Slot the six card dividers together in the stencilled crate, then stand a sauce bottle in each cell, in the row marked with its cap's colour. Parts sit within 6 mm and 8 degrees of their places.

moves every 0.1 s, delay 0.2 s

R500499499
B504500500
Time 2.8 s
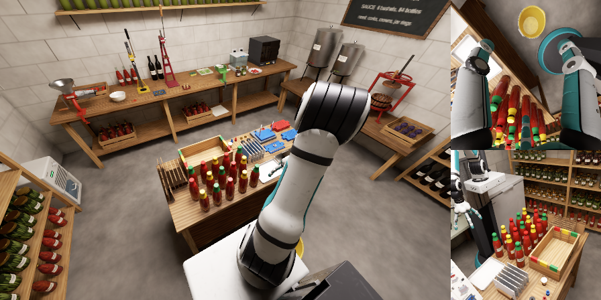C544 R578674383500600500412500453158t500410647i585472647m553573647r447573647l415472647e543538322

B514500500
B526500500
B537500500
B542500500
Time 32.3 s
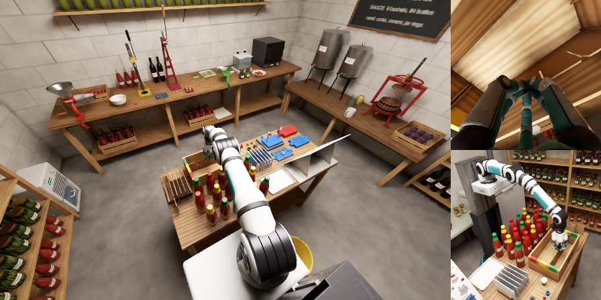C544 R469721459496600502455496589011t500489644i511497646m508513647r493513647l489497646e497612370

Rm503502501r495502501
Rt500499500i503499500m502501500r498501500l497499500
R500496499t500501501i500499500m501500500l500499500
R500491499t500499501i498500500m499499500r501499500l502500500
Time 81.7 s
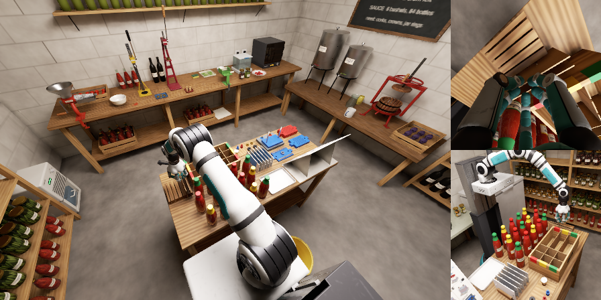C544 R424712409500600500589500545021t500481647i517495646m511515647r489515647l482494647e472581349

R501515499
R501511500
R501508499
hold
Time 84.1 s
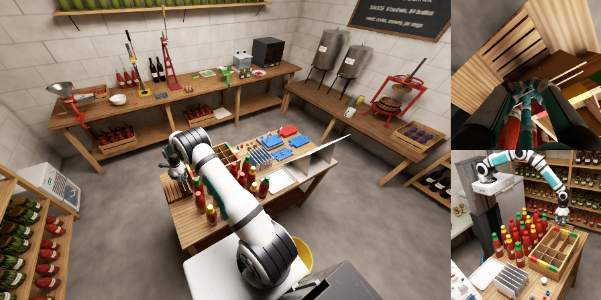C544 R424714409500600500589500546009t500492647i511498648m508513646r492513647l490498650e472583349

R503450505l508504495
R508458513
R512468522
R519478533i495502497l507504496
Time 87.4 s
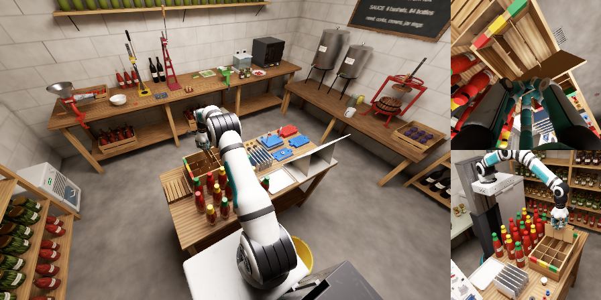C544 R463686447500600499588500547009t500492645i511498647m508513647r492513647l490498649e495579361

R499511502496500499500
R500511500
R500509500
R500505502t500502498
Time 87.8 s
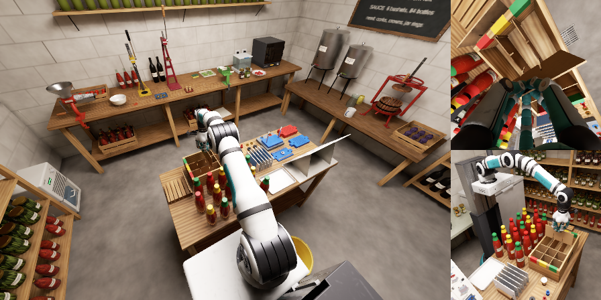C544 R463690448500599488589505546009t500492645i511498647m508513647r492513647l490498649e495592365

R499503503
R499502501
R501503499501500501500
R503504496503500502500
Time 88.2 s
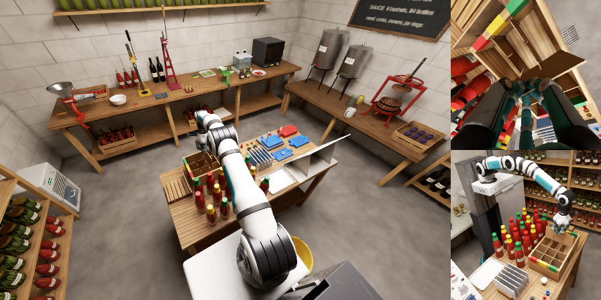C544 R462693450500599488589505546010t500491645i511498647m508513647r492513647l490498649e494596367

R504505495505500502500
R503508494504500502500
R503509495503500502500
hold
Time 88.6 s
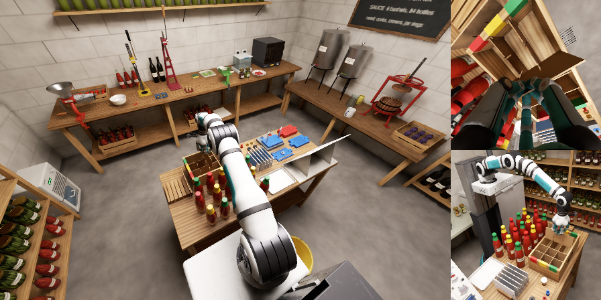C544 R463696449498600492589505546010t500491645i511498647m508513647r492513647l490498649e495591365

hold
hold
hold
hold
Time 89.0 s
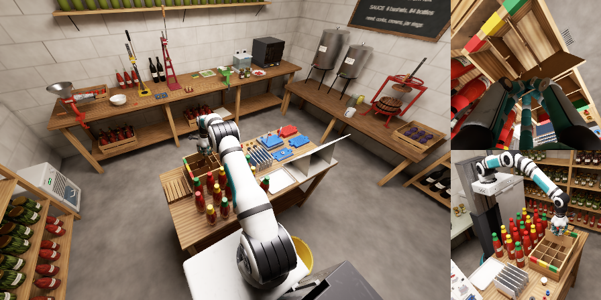C544 R463698448497600494589505546010t500491645i511498647m508513647r492513647l490498649e495590365

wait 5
R501511498
R501524498
R501534499
R500536500
R501534499
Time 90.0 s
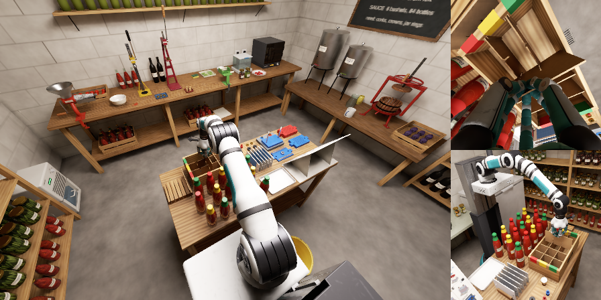C544 R463705448497600494589505546010t500491645i511498647m508513647r492513647l490498649e495595367

R501528499
R501519499
R501511499
R501504499
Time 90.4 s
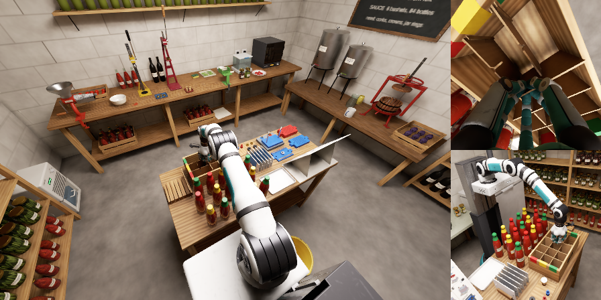C544 R463717448497600494589505546010t500491645i511498647m508513647r492513647l490498649e494603368

hold
hold
Rl505505497
hold
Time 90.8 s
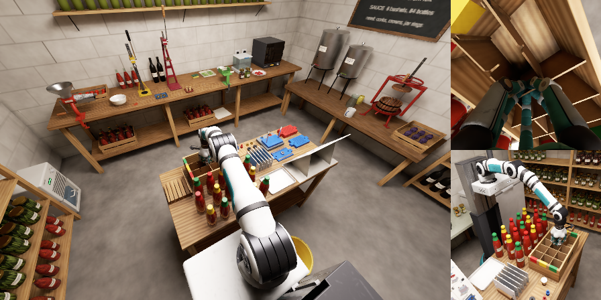C544 R463721448497600494589505546010t500491645i511498647m508513647r492513647l490498649e494606368

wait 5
Rt500502499i497503498l504505497
Rt500496500i502502499m500498498r500498498l498503498
Rt500489500i508500500m502501499r498501499l490501498
Rt500487500i511499501m504503500r496503500l486499499
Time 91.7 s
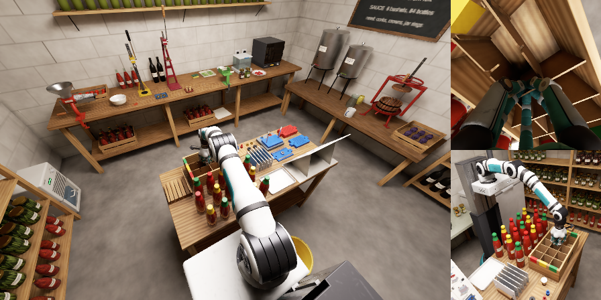C544 R463721448497600494589505546010t500491645i511497647m508513647r492513647l490498649e494606368

Rt500490501i510498501l488498499
Rt500496501i509497502m504502501r496502501l490497500
R501499499m502501501r498501501l493497501
R501497499t500501501i507496502m500501500r499500500l493496502
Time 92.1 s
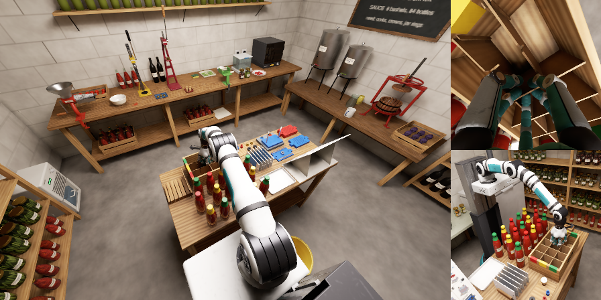C544 R463720448497600494589505546024t500478645i516497645m511515646r489516646l483497645e494606368

R500492498t500500501i503499502m499499500r501499500l497498502
R500484498t500499500i502499500m499499499r502499499l497499501
R500476498t500502498i494502497m496494497r505494497l505502498
R500467498t500507496i488504494m493490494r507490494l511503495
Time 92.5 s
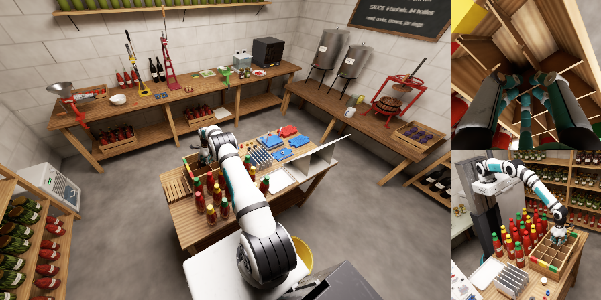C544 R463717448497600494589505546024t500478646i521494647m511516647r488516647l478494647e494603368

R497467494t500501501i499500501m500500501r500500501l501500501
R490475487t500500502l499499502
R482486479500500499500t500497501i502499501m501502501r499502501l499499501
R474494471501500499500t500499501i501499501m502503501r498503501l499499501
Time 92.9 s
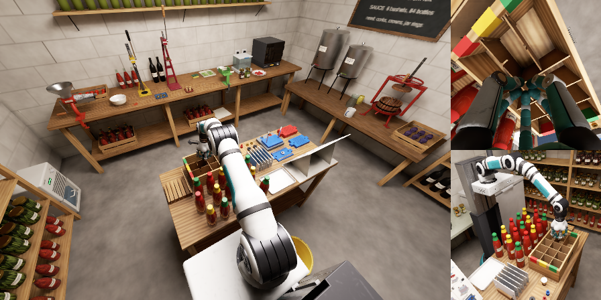C544 R462706446497600494589505546014t500482645i515496645m508511645r492511645l484496645e494594366

R468498464502500499500t500501500
R465499460502500499500l500500501
R465499460502500499500
R465499460
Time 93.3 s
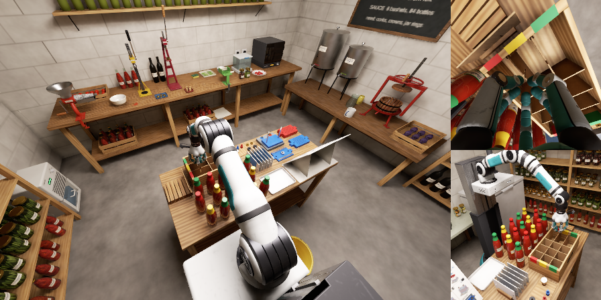C544 R450704434498600496589503546021t500480646i517494646m511514646r490514646l482494646e488584361

R467502462501500500500
R471508468501500500500
R479514475501500499500
R487516483
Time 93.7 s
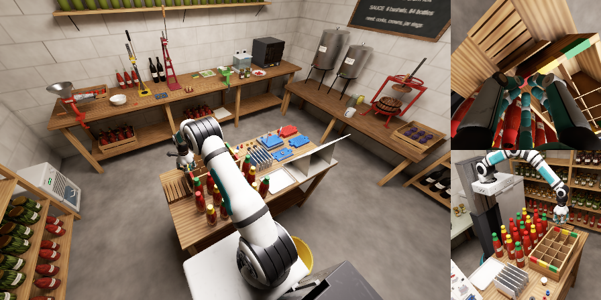C544 R435705418499600499589501546021t500481646i517494647m511515646r489515646l483495647e480578353

R493514490
R498507496
hold
hold
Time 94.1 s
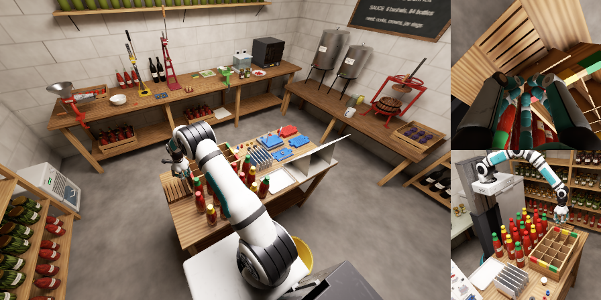C544 R429711411500600500589500546021t500481646i517494647m511515646r489515646l483495647e475580351

hold
hold
hold
R502499500
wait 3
R502508501500501500500
R503517502
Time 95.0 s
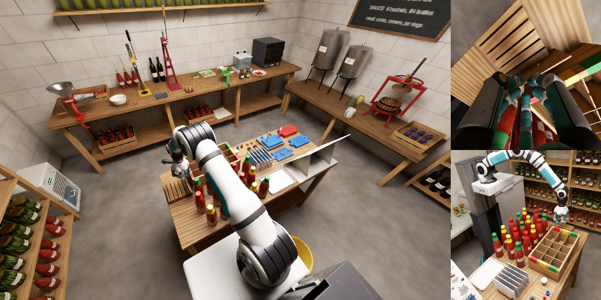C544 R429711411500600499589500546021t500481646i517494647m511515646r489515646l483495647e475580351

R502520502
R501515501501500501500
R501511500
R502507499
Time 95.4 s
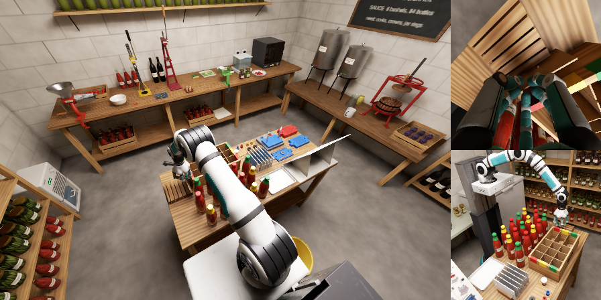C544 R430719412500600500589500545021t500481646i517494647m511515646r489515646l483495647e474586352

hold
R501500500
R501499500t500501501i498501500m499499500r501499500l502500500
Rt500504501i495502500m497496500r503496500l505501500
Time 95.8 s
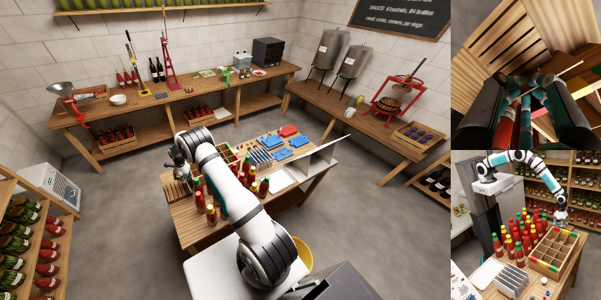C544 R430721412500600500589500545021t500481646i517494647m511515646r489515646l483495647e473587353

hold
Rt500506500i495502500m497496500r503496500l505502500
Rt500506500i494502500m500499500r501499500l506502500
Rt500506499i494502499l506503499
Rt500506499i493503499m500500499r500500499l507503499
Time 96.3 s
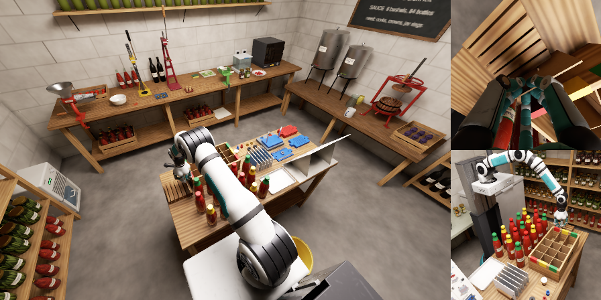C544 R430721412500600500589500545014t500485647i514495647m509512647r491512647l486495647e473587353

Rt500507499i491503501l509503501
hold
Rt500504498i492502497m497495498r503495498l508502497
Rt500505496i492502492m496494497r504493497l508502492
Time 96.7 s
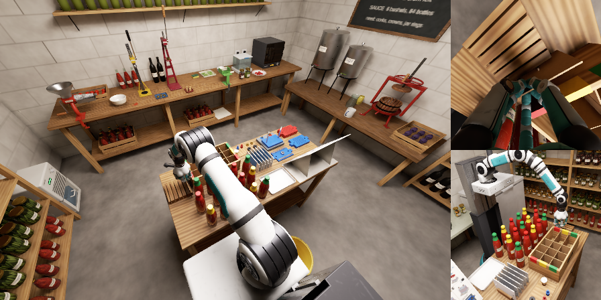C544 R430721412500600500589500545013t500490648i511497650m509514647r491514647l489497650e473587353

hold
Rr503494497
hold
Rt500504497i494502495l507502495
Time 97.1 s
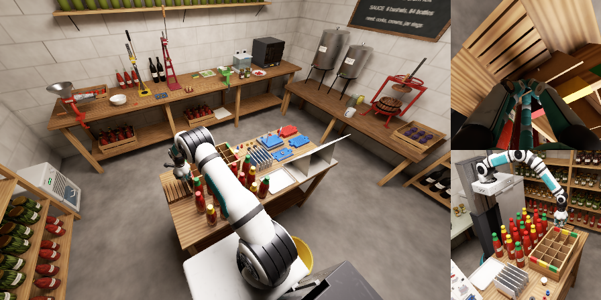C544 R430721412500600500589500545010t500490647i509498649m508513647r492513647l491497649e473587353

R501497500i494502496
R501489500t500503498l506503496
R501478500
R501464503i494503496
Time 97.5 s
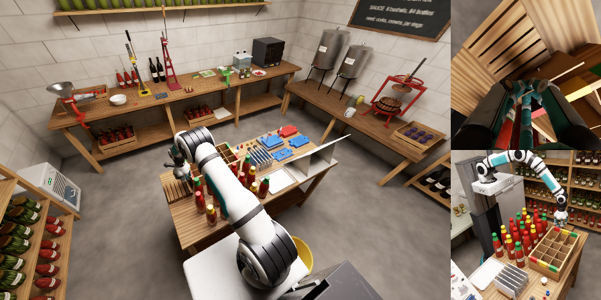C544 R430720412500600500589500545010t500490646i510497648m508513646r492512647l490497648e474587353

R501454506
R500450514t500503498
R500451520
R502457525i495503497l505503496
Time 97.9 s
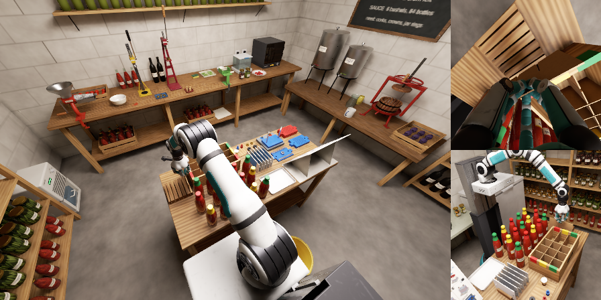C544 R429705414500600500589500545010t500490646i510497647m508513646r492512647l490497648e476578350

R505465528
R513477533
R523487536500499500500l505504497
R534494532
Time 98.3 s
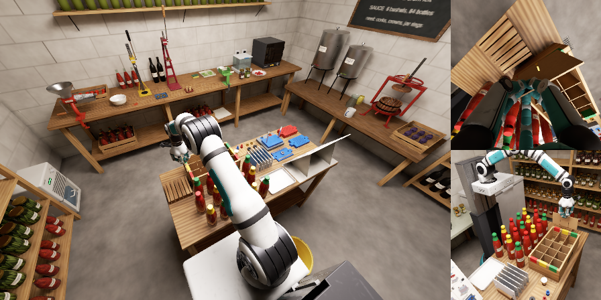C544 R430688426500600500589500545010t500490646i510497647m508513646r492512647l490497647e479575351

R539496525500499500500
R535497515
R526498507
R514499502t500502498i496504497
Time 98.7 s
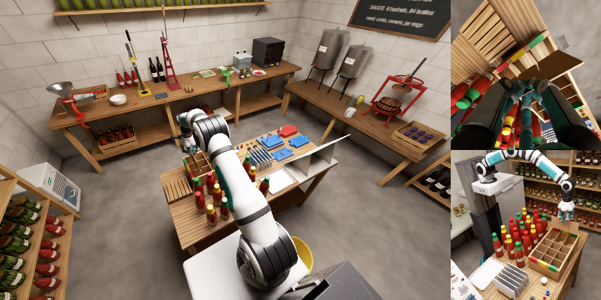C544 R444686438500600500589500546010t500490646i510497647m508513646r492512647l490497648e485578356

R505499500
Rl504504497
hold
hold
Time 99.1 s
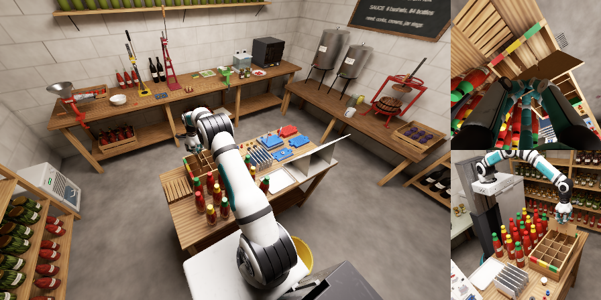C544 R449686439500600500589500547010t500490646i510497647m508513646r492512647l490497648e489577357

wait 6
R500504502498499498500
R498509504496499497500
R498512504495499497500
R499511503496500498500
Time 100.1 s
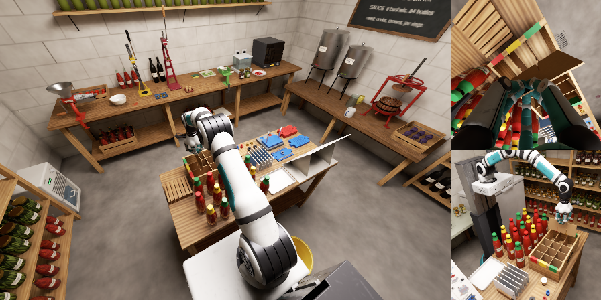C544 R448687440502600498588499547010t500490645i510497647m508513646r492512647l490497647e487582359

R500511501498500499500
R501510499
R500507501i497504497l503505497
R499504503
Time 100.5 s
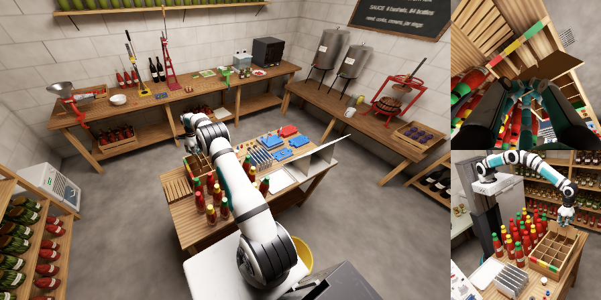C544 R448691441504600493588500547010t500490645i510497647m508513646r492512647l490497647e486588361

R500502503501500500500
R501502500t500502499
R502503497503500501500
R503505495504500502500
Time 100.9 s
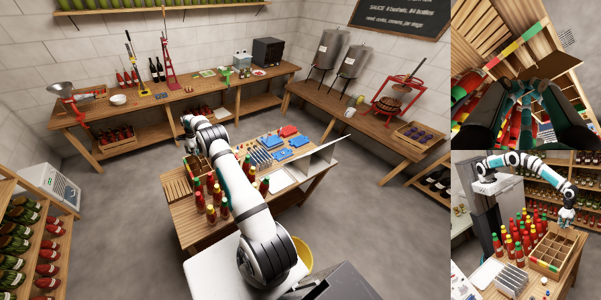C544 R447694442504600494588499548010t500490645i510497647m508513646r492512647l490497647e486591362

R504507494504500503500
R504509495503500502500
R503506497502500501500
hold
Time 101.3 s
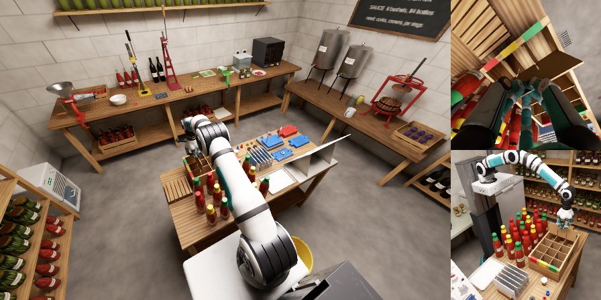C544 R448697441502600498588499547010t500490645i510498647m508513646r492512647l490497647e486587361

hold
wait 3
Ri497505498
hold
hold
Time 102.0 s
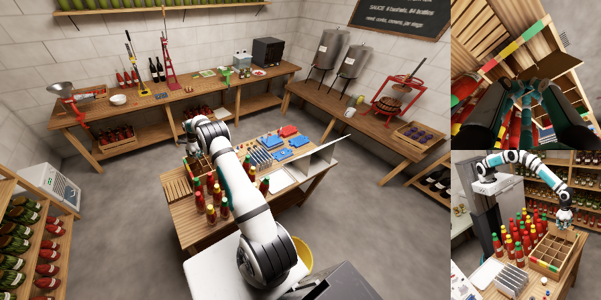C544 R448698441501600500588499547010t500490645i510498647m508513646r492512647l490497647e486586360

hold
R501511499
R501523499
R502533499
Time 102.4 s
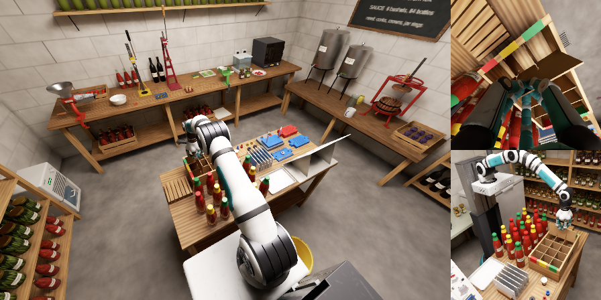C544 R448698441501600500588499547010t500490645i510498647m508513646r492512647l490497647e486586360

R501536499
R501534499t500501499
R501528499
R502519500
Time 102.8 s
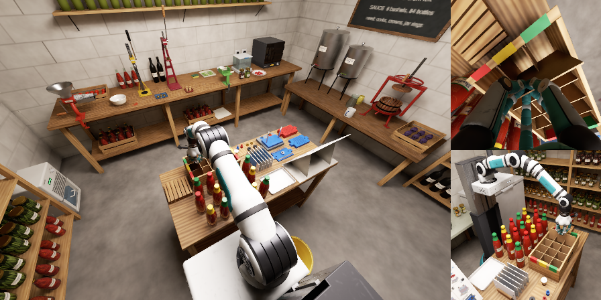C544 R448711440501600499588499547010t500490645i510498647m508513646r492512647l490497647e485594363

R502511499
R501504499t500502499
hold
hold
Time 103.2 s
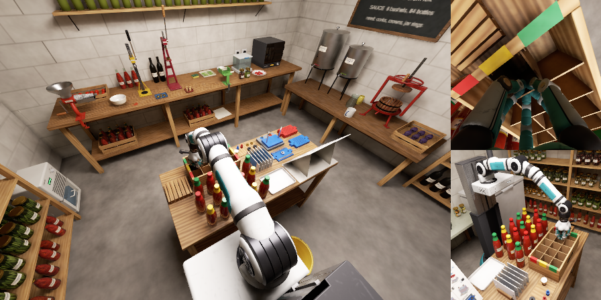C544 R448720440501600500588499547011t500489645i510498647m508513646r492512647l490497647e485601364

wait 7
Ri497504498m498495498l503505498
Rt500498499i501503498m500497498r501497498l499504498
Rt500492500i507501500m502500499r498501499l492501500
Rt500489501i512499500m504503500r496503500l487500500
Ri511498501r496503500l488499501
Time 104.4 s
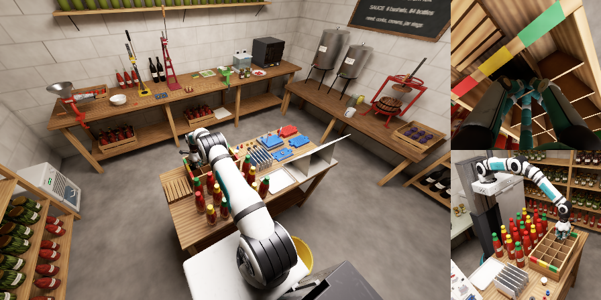C544 R448721440501600500588499547012t500488645i511498647m508513646r492513647l489497647e485601364

Ri511497501m504502501r496502500l490498501
Rt500499500i509497502r498501500l492497502
R501498499i508496502m501500500l493496502
R501494499t500497500i512495503m502503500r498503500l489495503
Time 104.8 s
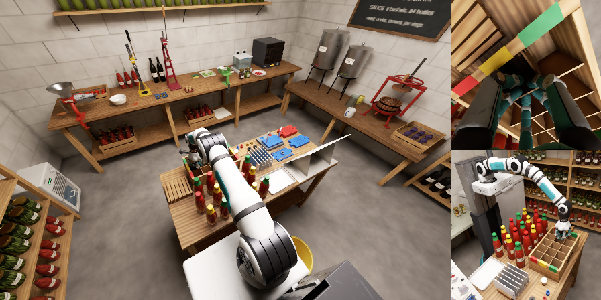C544 R448720441501600500588499547024t500478646i516496644m512516647r488516646l484497645e485601364

R501487499t500494501i516493503m504506500r496506500l486493502
R501479499t500494501i515494502m504506500l486494502
R502470497i507497501l493497500
R502463493500499500500i498501500l501501500
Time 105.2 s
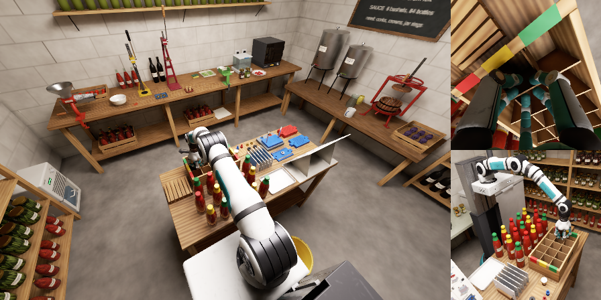C544 R448717440501600500588499547032t500475646i527491647m514519647r486519646l473491647e485597363

R503463484500497500500i495503499l504503499
R505467473500495500500i495502499l505502500
R506470464501494501500
R507470460501493501500l502500500
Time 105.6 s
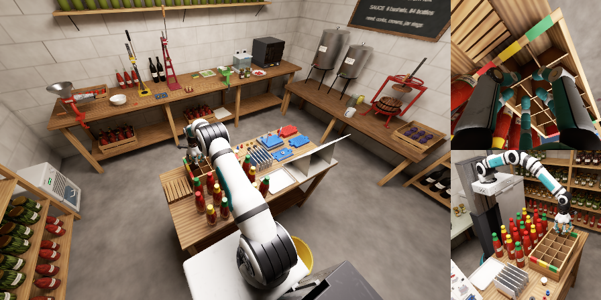C544 R449703436501600500587499550039t500472647i529491647m516522647r484522646l471491647e486581358

R508470457501492501500i499500500
R507471457500492501500
R507472457500492501500
R508475457500492500500
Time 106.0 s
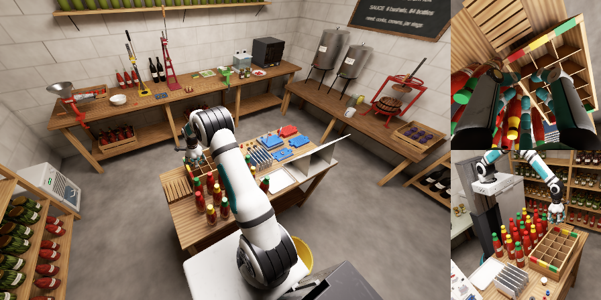C544 R451692421500600502582499558039t500472647i527491647m516522647r484522646l474491647e489565349

R508484456501493500500
R507494458501493501500
R506502467500494501500
R504506479500496500500
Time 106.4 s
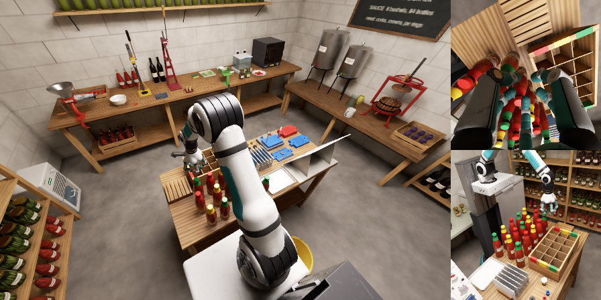C544 R453682403498600504574499567039t500472647i527491647m516522647r484522646l474491647e492550337

R502505490
hold
R502499499
hold
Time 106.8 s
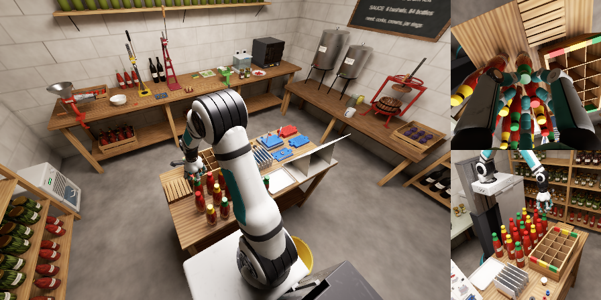C544 R454684393498600505570498571039t500472647i527491647m516522647r484522646l474491647e493546332

R502501500
R501512500
R501523501
R501525501
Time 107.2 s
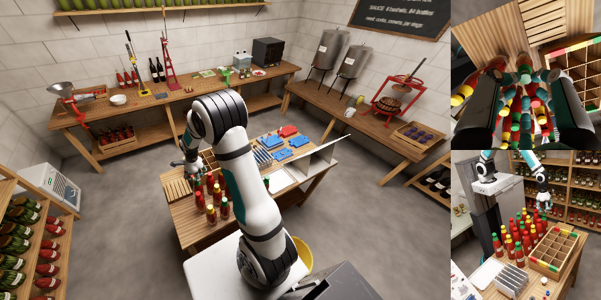C544 R455684393498600504570498571039t500472647i527491647m516522647r484522646l474491647e493546332

R502520500t500502500i498501500m499499500r501499500l502501500
R502512499t500505500i495502500m497496500r503496500l505502500
R502505499t500505500l505502500
R501501499t500505500i495501500m497496500r503496500l505502500
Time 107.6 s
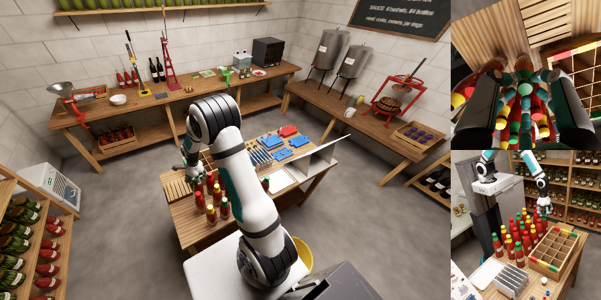C544 R455695393498600504570498571037t500473647i526492647m516522647r484521646l474492647e490552337

Rt500505500i495501500m497496500r503496500l506502500
Rt500505500i495501500m497496500r503496500l506502500
Ri495502500m496496500r503496500l503501500
Rt500505498i493502497m495494497r504494497l508502496
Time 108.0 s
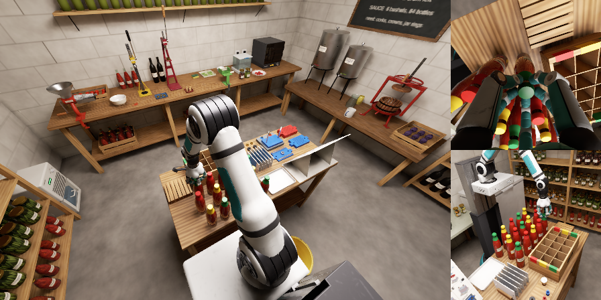C544 R454696393498600504570498571027t500479647i521493647m513518647r487517647l479494647e490552338

Rt500515491i480507487m487483487r512483487l521507486
Rt500524484i469510476m481474476r519474476l533510475
Rt500526482i467511473m479472473r521472473l535511472
R502497500t500520488i474509482m483477481r516478482l528508481
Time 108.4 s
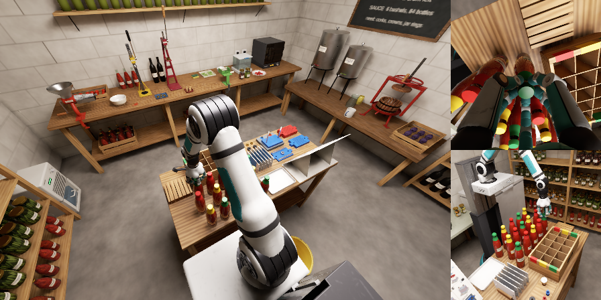C544 R455696393498600504570498571022t500481647i518494646m511515647r489515646l482494647e490552338

R502489500t500517490i477508485m485480484r514480485l525507484
R501478500t500518489i475509483m484479482r515478483l527507482
R501463500t500521487i472510480m482476479r516476480l530508479
R501451501t500523485i469511477m480474476r518473477l532509476
